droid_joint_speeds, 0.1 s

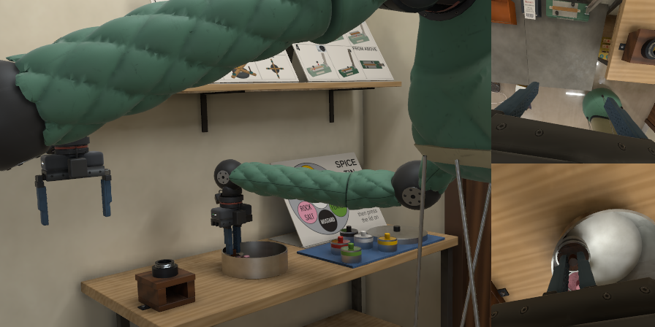R joints 40 -3 -37 62 21 -95 26, 868 80 883, 0 0 -100, 13 -99 0, 15. L joints 15 69 -21 110 69 -92 26, 630 563 1084, 0 0 -100, 0 -100 0, 110. Torso joints 931. Base. Camera -499 846 1295, 85 -51 -11, -52 -86 -4

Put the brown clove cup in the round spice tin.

[0.00, -0.02, -0.01, -0.08, -0.01, 0.06, -0.01, 1.00, 0.00, 0.00, 0.00, 0.00, 0.00, 0.00, 0.00, 0.00, 0.000, 0.000, 0.000, 0.00]
